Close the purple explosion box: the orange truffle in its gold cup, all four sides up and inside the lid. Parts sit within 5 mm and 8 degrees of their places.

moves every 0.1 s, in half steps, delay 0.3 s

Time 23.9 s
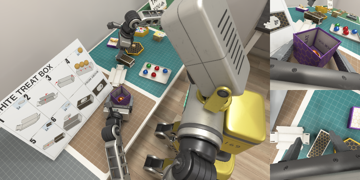C556 R472665426458591504494493600077e561629446 L479678362512526596599500487097e493684243

R490510608497526518504
R493512609497526518500
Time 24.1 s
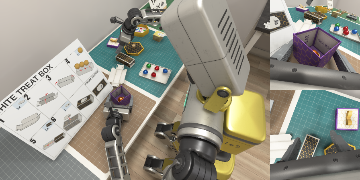C556 R471666441451587508508495600082e568631447 L479678362512526596599500487097e493685243

R493508583498520515500
R497502539
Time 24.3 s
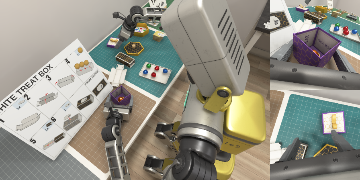C556 R470667453446583512518497598086e571632447 L479678362512526596599500487097e493685243

hold
R499500498
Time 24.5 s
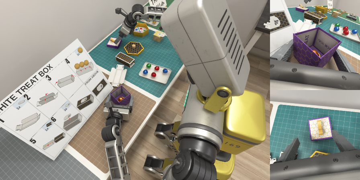C556 R470668462443581515525499597086e572632448 L479678362512526596599500487097e493685243

hold
R489512502
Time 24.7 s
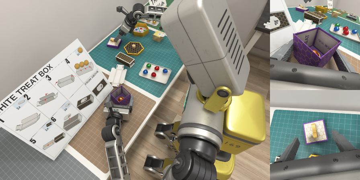C556 R469668464442580516527500596086e572633448 L479678362512526596599500487097e493685243

R474534504e476504498
R466548506e470508497
R472546507
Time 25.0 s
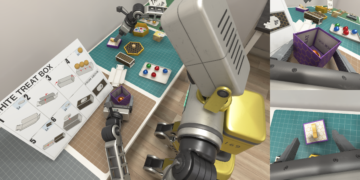C556 R469669464442580516527500596086e572633448 L479678362512526596599500487097e493685243

R480542505
R486538504
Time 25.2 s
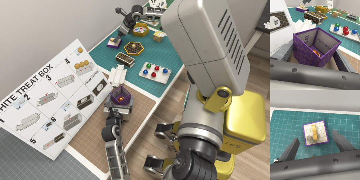C556 R467672465442580516527500596086e570633447 L479678362512526596599500487097e493684243

R492528502
R498512501
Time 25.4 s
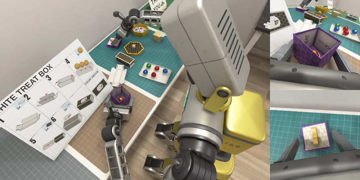C556 R463677465442580516527500596086e567634447 L479678362512526596599500487097e493685243

hold
hold
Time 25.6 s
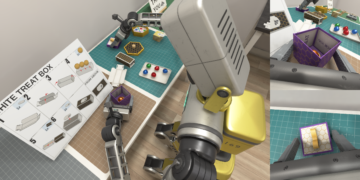C556 R462681466442580516527500596086e565636447 L479678362512526596599500487097e493685243

R500500500500502500497
R500500500500500500496
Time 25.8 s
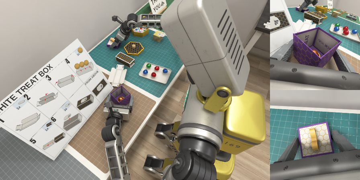C556 R461683466442580516527500596086e564636446 L479678362512526596599500487097e493685243

R500500500500500500497
hold
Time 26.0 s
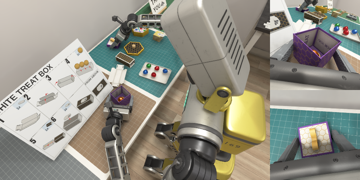C556 R461683466442580516527500596086e564636446 L479678362512526596599500487097e493685243

R500500500500500500497
hold
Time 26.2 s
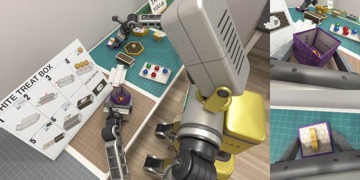C556 R461683466442580516527500596082e564636446 L479678362512526596599500487097e493685243

R500500500500500500497
hold
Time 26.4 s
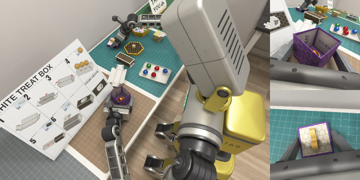C556 R461683466442580517527500596079e564636446 L479678362512526596599500487097e493685243

hold
hold
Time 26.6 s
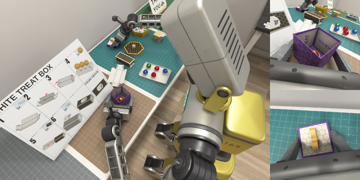C556 R461683466442580517527500596076e564636446 L479678362512526596599500487097e493685243

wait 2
R500452500500494500500
R500408493500488500500
R504400472502484499500
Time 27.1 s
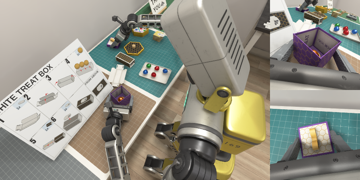C556 R461683466442580517527500596075e564636446 L479678362512526596599500487097e493685243

R508418447502480496500
R510448419502476499500
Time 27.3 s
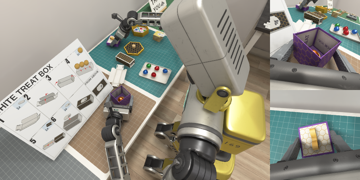C556 R461676466441580515524500597075e565635447 L479678362512526596599500487097e493685243

R511478398502474499500
R514496390502474496500
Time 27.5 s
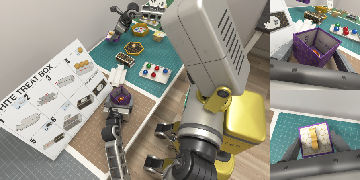C556 R462666462441580512518499598075e565632447 L479678362512526596599500487097e493685243

R515498389501476497500e505494501
R517498388502474499500e500492500
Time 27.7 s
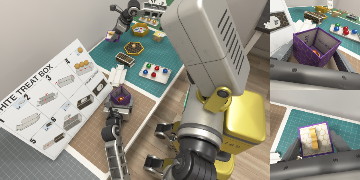C556 R463661452440580507508498600075e566631447 L479678362512526596599500487097e493685243

R517496388502474499500e493494500
R515496389501474497500
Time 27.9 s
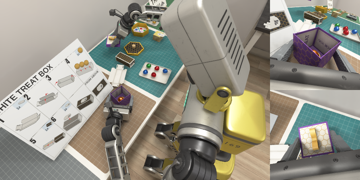C556 R465661439441581502498497600075e567631447 L479678362512526596599500487097e493685243

R515496389501474497500
R515496389502472499500
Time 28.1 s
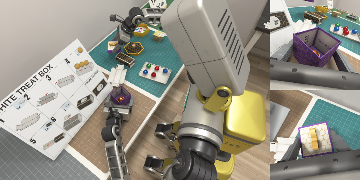C556 R467660424442581496486496599075e567630447 L479678362512526596599500487097e493684243

R516496390503472498500
R518496389503474498500
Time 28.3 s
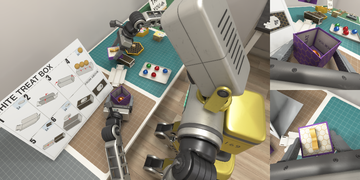C556 R468660415443582492479495598075e565629447 L479678362512526596599500487097e493684243

R517496388501474497500e449488484
R515496389501474497500
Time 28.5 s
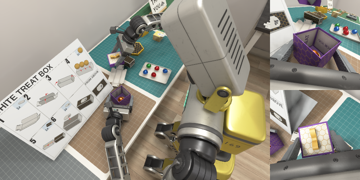C556 R471659399445582486466494594075e560629446 L479678362512526596599500487097e493684243

R516496390502474499500
R518496389502474499500
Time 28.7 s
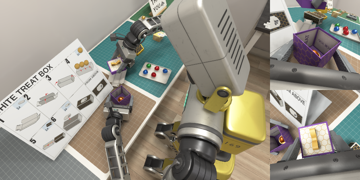C556 R472659390446583482460493591075e557629445 L479678362512526596599500487097e493684243

R517500395501474497500
R513518420501478497500
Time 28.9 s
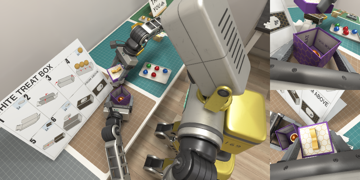C556 R474659375450583477449493585075e547627442 L479678362512526596599500487097e494684243

R508532451502484499500
R506524478500490500500
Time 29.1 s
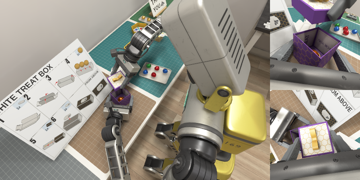C556 R476658366452584473442493581075e543627440 L479678362512526596599500487097e494684243

hold
R500500500
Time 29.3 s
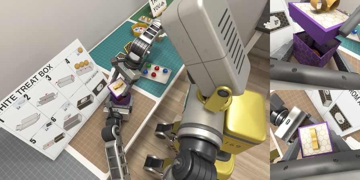C556 R477661358455584471436493577075e537627437 L479678362512526596599500487097e494684243

hold
hold
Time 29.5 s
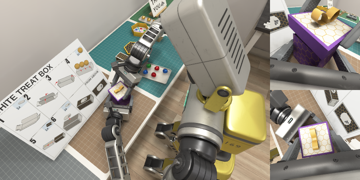C556 R477663356456584469434493575075e535629436 L479678362512526596599500487097e494684243

R500506500
R500510500500502500500
R500512500
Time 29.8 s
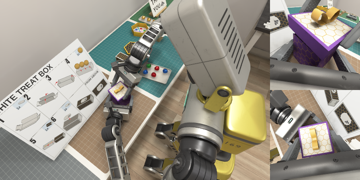C556 R477663356456584469434493575075e535629436 L479678362512526596599500487097e494684243

R502510499498502501500
R500508504
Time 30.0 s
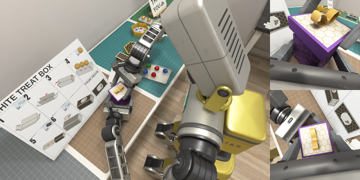C556 R477664356456584469434493575075e535629436 L479678362512526596599500487097e494684243

R500504512
R500504512493500500500
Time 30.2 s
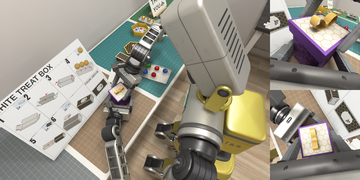C556 R477665356456584469435493575075e535630436 L479678362512526596599500487097e494684243

R500506504487500501500
R499508503484500500500
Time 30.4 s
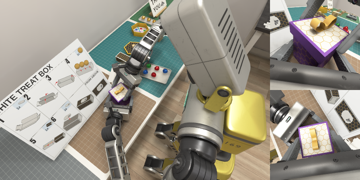C556 R477666357455584469435493576075e536631436 L479678362512526596599500487097e494684243

R499510503487500501500
R500512500491500501500
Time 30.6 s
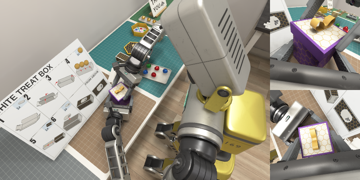C556 R477666358455583466435496576075e538631437 L479678362512526596599500487097e494684243

R501514497
R500514496
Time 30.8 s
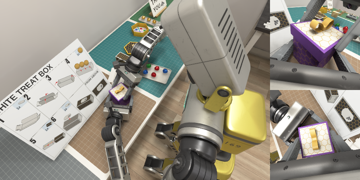C556 R477667358455580460435501576075e542635439 L479678362512526596599500487097e494684243

R500514496
R499510498e497494499
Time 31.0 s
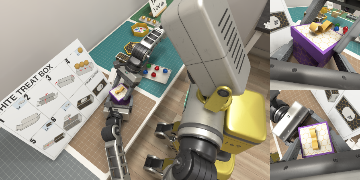C556 R477668358455579458435502576075e542635439 L479678362512526596599500487097e494684243

Re497492499
hold
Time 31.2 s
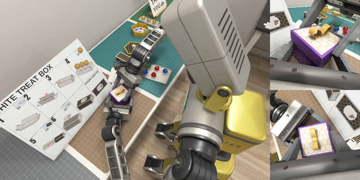C556 R477670357455579459435502576075e542636439 L479678362512526596599500487097e494684243

hold
R500502500499500498517 L500500500500500500513
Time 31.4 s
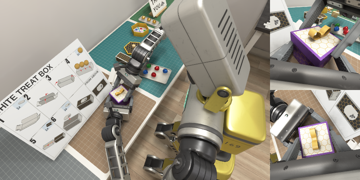C556 R477670357454579459435502576075e542636439 L479678362512526596599500487097e493685243

hold
hold
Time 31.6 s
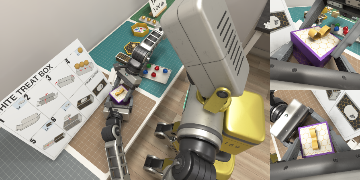C556 R477670357454579459435502576075e542635439 L479678362512526596599500487097e493685243

hold
R503496501 L498500497
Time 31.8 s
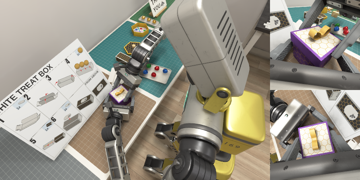C556 R477671357455579459435502576091e542635439 L479678362512526596599500487110e493685243

R511470507 L495496473
R522444513 L493486449
R538440510 L494466439
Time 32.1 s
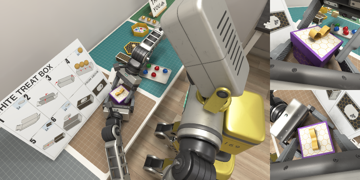C556 R477671357455579459435502576092e542636439 L479678362512526596599500487110e493685243

R552448506 L495446440
R559456505 L494434443
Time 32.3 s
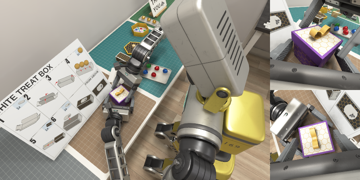C556 R478668358455579458435503576092e543634440 L478678359512526596599500487110e494684241

R558462503 L493436449
R536478502 L495460468
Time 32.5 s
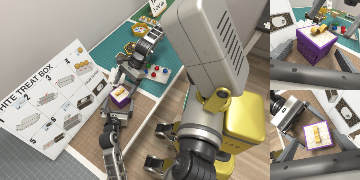C556 R482661359455579459435502576092e545631441 L478675352512526596599500488110e494681234

hold
R498500501 L500500500500500500500
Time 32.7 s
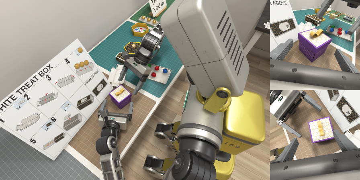C556 R490655360455579459435502576092e551628443 L477665344512526596599500488110e493674227

hold
hold
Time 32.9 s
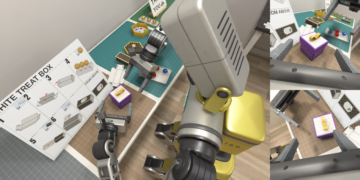C556 R493653360455579459435502576092e552627444 L476662342512526596599500488110e493673226

hold
hold
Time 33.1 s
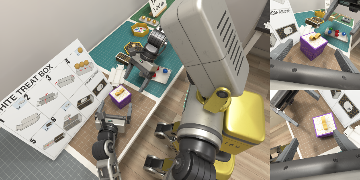C556 R493653360455579459435502576092e552627444 L476662342512526596599500488110e493673225

hold
hold
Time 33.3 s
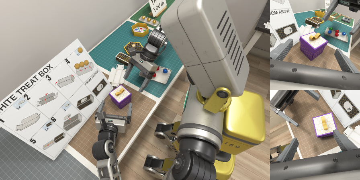C556 R493653360455579459435502576092e552627444 L476662342512526596599500488110e493673225

hold
hold
